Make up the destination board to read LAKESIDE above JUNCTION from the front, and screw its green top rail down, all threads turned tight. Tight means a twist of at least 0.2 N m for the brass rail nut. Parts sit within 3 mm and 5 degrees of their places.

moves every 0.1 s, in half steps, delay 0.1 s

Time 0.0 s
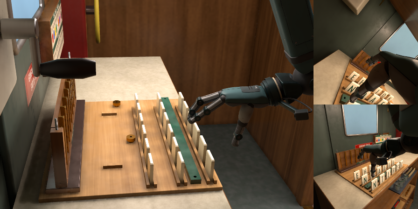C526 R534610438452588498412452504096t515488623i521606624m504606625e554494442

hold
B500500497
B501500489
B503500476
R500500503 B505500463
B506500452
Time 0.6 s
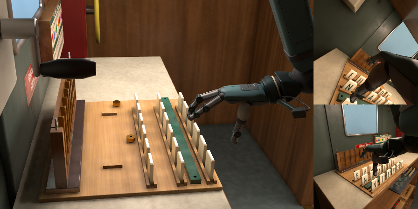C526 R534610443452588500412452508096t515488623i521606624m504606625e554494445

B507500443
B508500435
B509499428
R500500503 B510499422
B511499418
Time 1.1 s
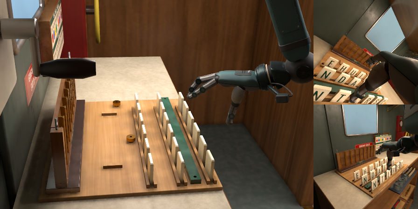C526 R537610474454588512417452529096t515488623i521606624m504606625e557494472

B511499417
B510499418
R501500501500500500500 B510499420
B510499423
B509499429
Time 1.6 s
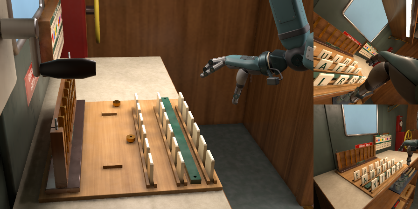C526 R548610504458588524428452550096t515488623i521606624m504606625e566494494

R500500500 B508499436
B507500445
B506500455
B504500466
R499500499 B503500478
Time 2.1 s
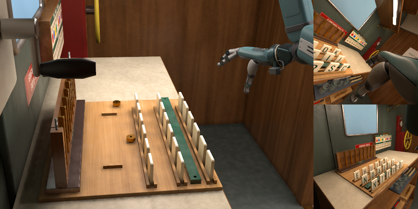C526 R561610525464588531439452564096t515488623i521606624m504606625e578494513

B502500490
B507500498
B520500501
R500500503 B536500501
B549500501
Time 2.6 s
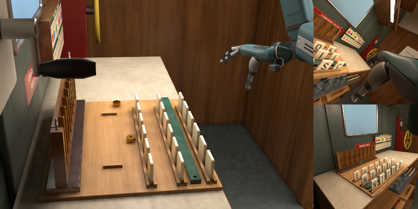C526 R563609531465588533441452565096t515488623i521606624m504606625e580494519

B557500501
B561500502
B559500502
B552500501
B540500501
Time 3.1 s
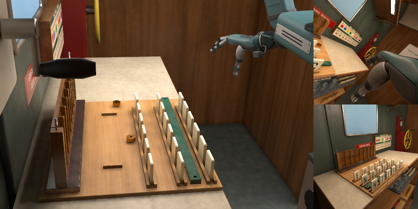C526 R558610561465588532441452565096t515488623i521606624m504606625e576494546

B525500500
hold
hold
R501498496
hold
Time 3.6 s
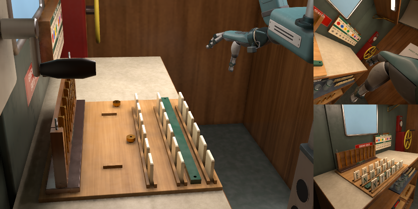C526 R557609569465588532441452565096t515488623i521606624m504606625e574494558

hold
hold
hold
hold
hold
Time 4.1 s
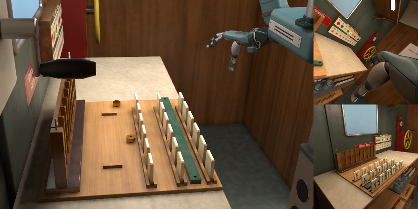C526 R557610569465588532441452565096t515488623i521606624m504606625e574494558

hold
Rm500497500
Ri498500500m500480498
Ri496500500m500453483
Ri495500500m502444459
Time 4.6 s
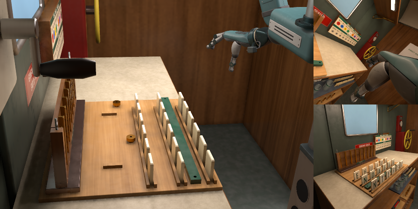C526 R557610569465588532441452565091t515488623i519606624m504583622e574494558

Rm502460454
Ri498500500m502484466
hold
hold
R476500504500496500500t500502501i499498501
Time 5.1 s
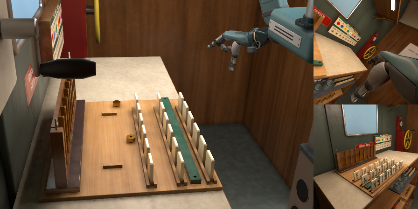C526 R557610569465588532441452565072t515488623i516605624m506544575e574494558

R449500508500492500500t500512501i499489501
R419500512500486500500i500489501
R402502512500484497500t500512501i500487501
R392504507499482493500t500508499i500488500
R390506499499480490500t500506499i500488500
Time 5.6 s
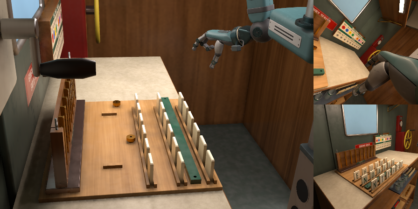C526 R540610571463588529434453559051t515501625i515591626m506544574e571490552

R390508488497478486500t500509500i500489500
R390512476497476480500t500511500i500488500
R400514458497474477500t500510500i500488500
R413514440499472476500t500509500i500488500
R427512423500470477500t500509500i500494500
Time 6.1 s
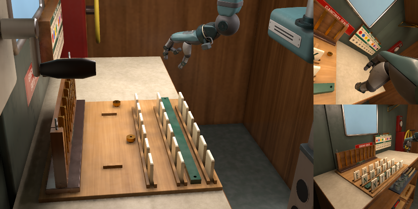C526 R513614565472594520417466544029t515514625i515572626m506544574e565487541

R436510414500468477500t500509500i500494500
R440510407500468477500t500511500
R444510403502468479500t500507498i501489497m500500499
R449508399503468480500t500504500i500499500m500499500
R453506398503468480500t501509498i501492498m500500499
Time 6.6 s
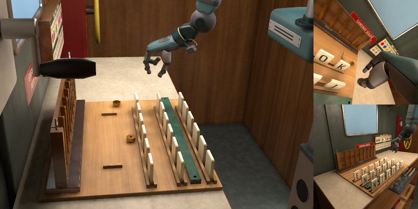C526 R498617543487598516403484518010t515528624i516561624m506544574e560485527

R454504396504468482500t501517495i502486495m500500497
R460504399503470483500t499500500i499503500m500500501
R471504419503476486500m500500501
R481502443503482492500t499491503m500500502
R490500467501490496500
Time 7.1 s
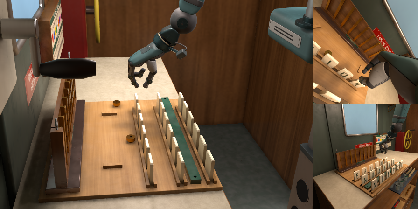C526 R489618520498598517400500491008t515530624i515563625m506544574e555486512

R496500482i500502501
hold
hold
hold
R499520496500498500500
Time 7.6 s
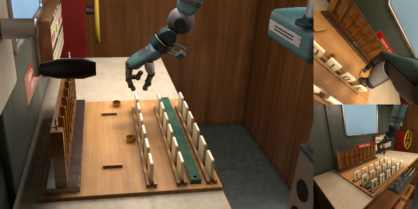C526 R488618518498598517401500489010t515529625i515565626m506544574e555486511

R497540491
R496558490
R494560491t500506500i500495500
R499556496
R500542497t500506500i500494500
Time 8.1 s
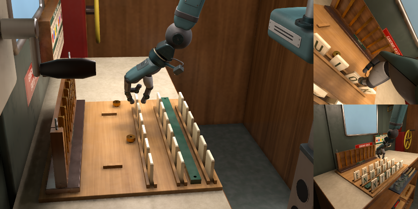C526 R487631516498599517401500488005t515533625i515561626m506544574e550497511

R501524499t500505500i500494500
Rt500505500i501494500
Rt500505500i501494500
R500500500t500502499i500497499
Rt501506497i501493497m500500498
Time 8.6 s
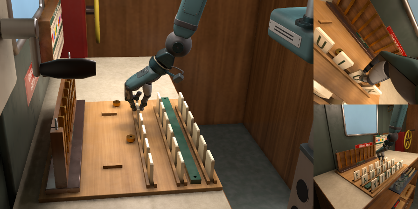C526 R487634516498599517401500488000t515537625i516557627m506544574e549500511

Rt501510496i502490496m500500497
R500496500m500500497
R500476500m500500497
R500450500m500500497
R493422501m500500497
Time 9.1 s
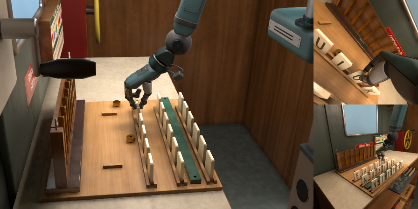C526 R487630516498599517401500488000t515537624i517556626m506544570e550496510

R480406505
R457408511501500501500m500500497
R436418515
R422428518500502503500
R416432520t502509497m500500497
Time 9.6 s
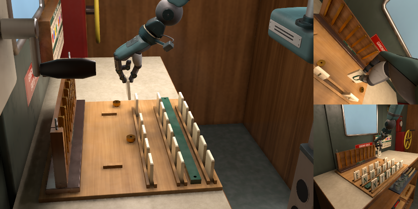C526 R475608518497598518401499488000t515537624i517556626m506544566e556485510

R414434520500502503500
R412436522500502506500
R412438522500502506500m500501498
R412442519
R405456512500500503500
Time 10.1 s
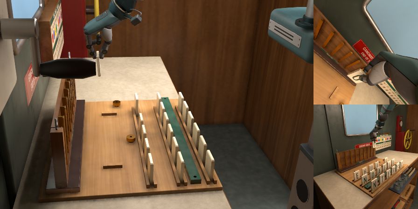C526 R454594523495598518401496490000t516538624i517556626m506545563e555487512

R405474503500498503500
R419492498
R441504494
R469510494
R490512498
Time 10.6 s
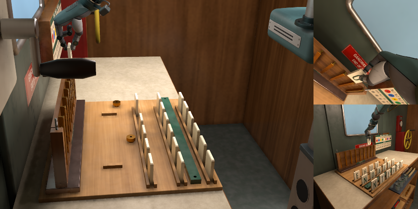C526 R434590523494598517401496489000t516538624i517556626m506545563e547506512

R500510500
R500506500
R501504499
hold
hold
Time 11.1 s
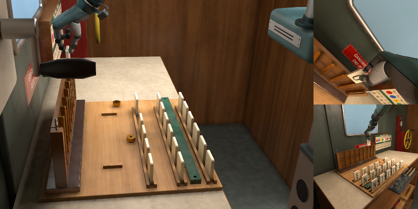C526 R434592523493598517401495489000t516538624i517556626m506545563e547507512

R500500500
hold
hold
hold
R503502503500500503500
R503506503500500506500
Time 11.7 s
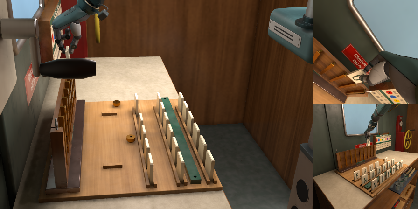C526 R434592523493598517401495489000t516538624i517556626m506545563e547507512

R499508501
R493508499
R494510500
R500512500
R503510500
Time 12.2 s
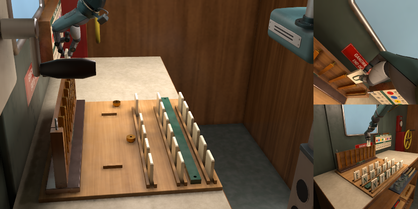C526 R433595523491598518401493489000t516538624i517556626m506545563e546508512

R503508500
R500504500
hold
hold
hold
R501516501
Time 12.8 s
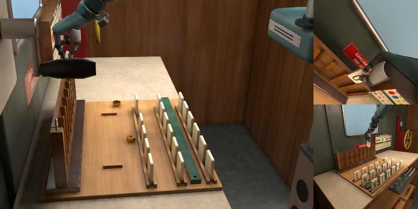C526 R433596523491598518401493489000t516538624i517556626m506545563e546509512

R501534501t501507498i500493497
R501544501t500502499i500498499
R501538501t500499500i500501500
Rt500497500i500503500
R504500499t500495500i500505500
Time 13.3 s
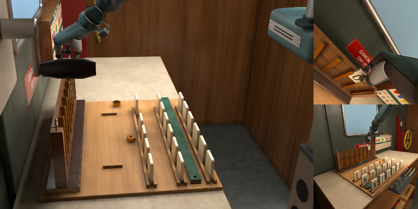C526 R434605523491598518401493490000t515536624i516557626m506545563e545514512

R513480490t500491500i499509500m500499505
R527470479500498500500t500494500i499507500m500499504
R554474461500494500500t500497500i499504500m500499508
R578486443500492500500m500500505
R591498433499492499500
